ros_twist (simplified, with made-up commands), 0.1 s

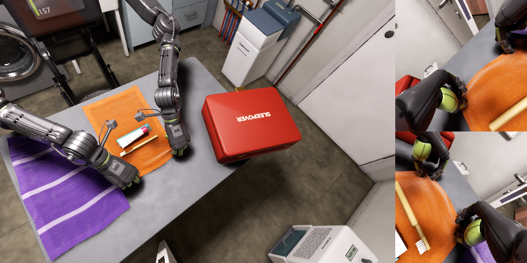R 678 -104 17, 1 2 -100, 89 45 2, 18, tips 14 27 124, 24 59 126, 7 61 126, -10 40 66, -22 39 60. L 682 82 17, 1 -1 -100, -99 16 -1, 12, tips 13 -32 125, 24 -59 126, 6 -58 126, -10 -40 66, -21 -39 60. Base. Camera 890 -112 737, -26 39 -88, 62 77 16

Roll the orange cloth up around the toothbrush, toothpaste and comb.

right_twist: {linear: {x: -0.009, y: -0.001, z: 0.002}, angular: {x: 0.00, y: 0.00, z: 0.00}}
right_gripper: {position: 0.017}
right_thumb: {thumb_x: 0.000, thumb_y: 0.000, thumb_z: 0.000}
right_index: {index_x: 0.002, index_y: -0.027, index_z: 0.004}
right_middle: {middle_x: 0.000, middle_y: 0.000, middle_z: 0.000}
right_ring: {ring_x: 0.000, ring_y: 0.000, ring_z: 0.000}
right_little: {little_x: 0.000, little_y: 0.000, little_z: 0.000}
left_twist: {linear: {x: -0.007, y: 0.000, z: 0.000}, angular: {x: 0.00, y: 0.00, z: 0.00}}
left_gripper: {position: 0.000}
left_thumb: {thumb_x: 0.003, thumb_y: -0.012, thumb_z: -0.001}
left_index: {index_x: 0.002, index_y: 0.017, index_z: 0.001}
left_middle: {middle_x: 0.005, middle_y: 0.015, middle_z: -0.002}
left_ring: {ring_x: 0.000, ring_y: 0.000, ring_z: 0.000}
left_little: {little_x: 0.000, little_y: 0.000, little_z: 0.000}
cmd_vel: {linear: {x: 0.000, y: 0.000}, angular: {z: 0.00}}
